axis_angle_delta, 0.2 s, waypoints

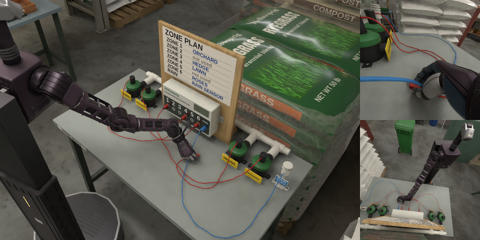R 389 -590 16, 38 -38 -85, -77 -64 -6, 12, tips 12 26 104, 20 50 106, 6 51 105, -8 34 55, -18 33 50. Base. Camera -534 -976 1232, 64 33 -70, 45 -89 0

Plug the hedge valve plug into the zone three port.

position: 0.0 0.1 -0.1; rotation: 0.96 -0.24 0.10 0.2; gripper: 0.0; thumb: 0.3 2.6 -1.0; index: -0.3 -1.3 -0.4; middle: -0.1 -1.1 -0.5; ring: 0.0 0.0 -0.2; little: 0.1 0.0 -0.2
base: 0.0 0.0 0.0
